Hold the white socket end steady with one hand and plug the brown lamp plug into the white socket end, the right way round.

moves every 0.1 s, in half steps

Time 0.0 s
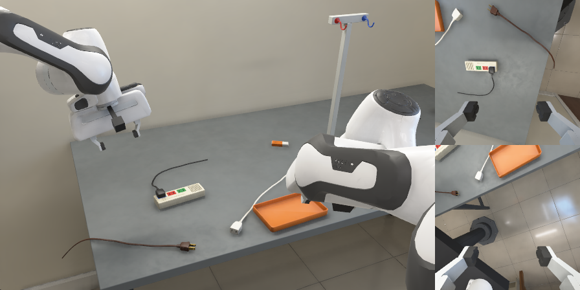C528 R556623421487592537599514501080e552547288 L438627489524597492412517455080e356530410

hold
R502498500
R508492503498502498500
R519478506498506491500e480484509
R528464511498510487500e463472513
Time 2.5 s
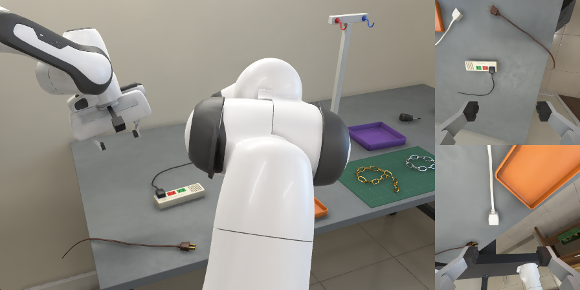C528 R522660476499597476591491460080e518565376 L438627489524597492413518455080e356530410

R471544505492510521500e525538521
R481528505495506515500e518528513
R489514502499504508500e511514506
R496504501
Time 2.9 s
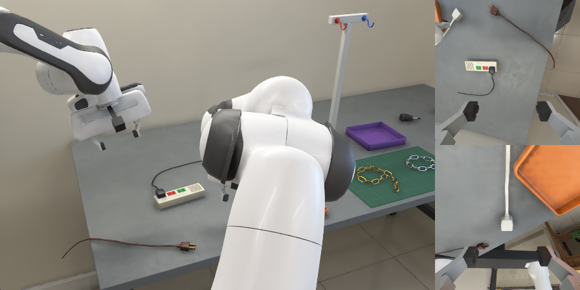C528 R517667476487595472590499456080e521572380 L438627489524597492412518455080e356530410

hold
hold
hold
R500500500500500500463 L513512484504514499463
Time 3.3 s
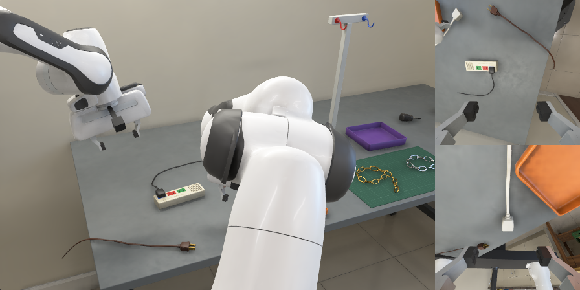C528 R517667476487595472589500455080e522572380 L438627489524597492412518456080e356530410

L529526465509530496500
L542536451511544494500
L547544446516552493500
L556552439518562489500
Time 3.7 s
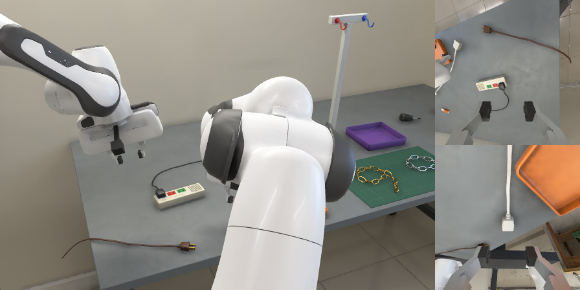C528 R517667476486595472589500455048e522572380 L446634480525596493404524486044e358530411

L559556432520570490500
L559558436524572490500
L554556441525574488500
L550554450525574488500
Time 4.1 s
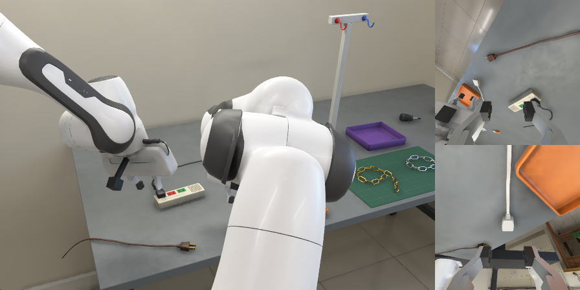C528 R517667476487595472589500455043e522572380 L460648465530595494418529549043e367531415

L545554455526572491500
L542552461528572491500
L538550468528572489500
L533548476528572491500
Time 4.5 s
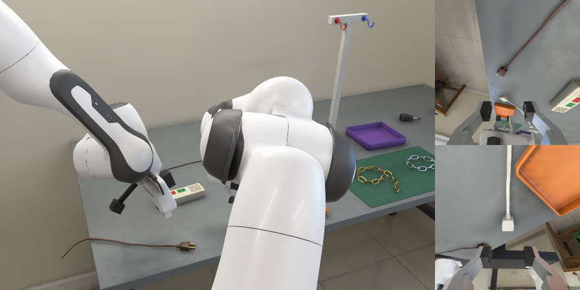C528 R517667476486595472589500455043e522572380 L469659457534594496460518590043e380534419

L528546481528570491500
L522538490526558493500
L516530493519546495500
L509518498513530496500
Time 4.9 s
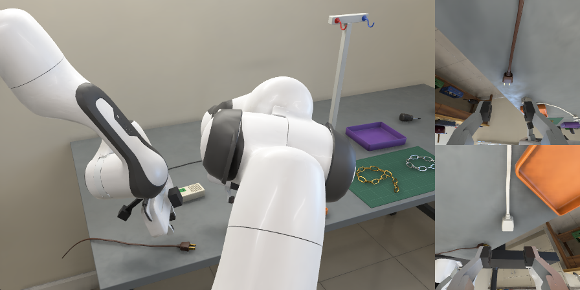C528 R517667476487595472589500455043e522572380 L474667454537593497502503600043e389538423

L504510499509516498500
L502504500504508499500
hold
hold
